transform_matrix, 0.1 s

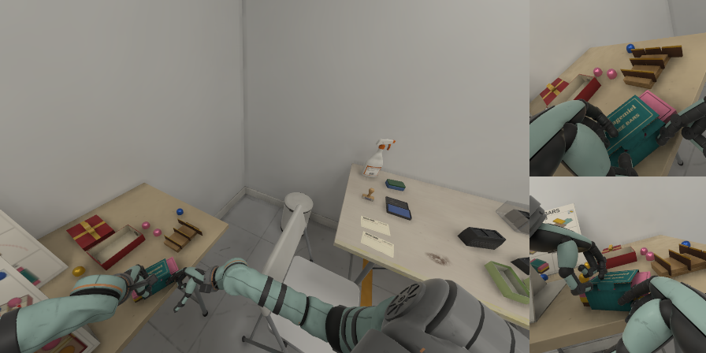R 434 29 28, -7 86 -50, 100 8 0, 49, tips 12 -3 104, 13 82 105, 5 36 63. L 482 79 47, -6 -24 -97, -99 -8 8, 14, tips 14 -21 91, 14 -58 92, 4 -37 63. Base. Camera 120 -49 616, 67 -47 -58, -54 -84 5
right matrix: -0.042 0.997 -0.069 0.434 0.499 0.080 0.863 0.029 0.866 0.002 -0.501 0.028; gripper: 0.049; thumb: 0.012 -0.003 0.104; index: 0.013 0.082 0.105; middle: 0.005 0.036 0.063
left matrix: 0.101 -0.993 -0.061 0.482 -0.967 -0.084 -0.241 0.079 0.234 0.083 -0.969 0.047; gripper: 0.014; thumb: 0.014 -0.021 0.091; index: 0.014 -0.058 0.092; middle: 0.004 -0.037 0.063
base: 0.000 0.000 0.000

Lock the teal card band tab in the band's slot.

right matrix: -0.041 0.997 -0.069 0.434 0.499 0.081 0.863 0.030 0.866 0.001 -0.500 0.028; gripper: 0.050; index: 0.013 0.083 0.105
left matrix: 0.101 -0.993 -0.062 0.482 -0.967 -0.083 -0.241 0.079 0.234 0.084 -0.969 0.045; index: 0.014 -0.057 0.092
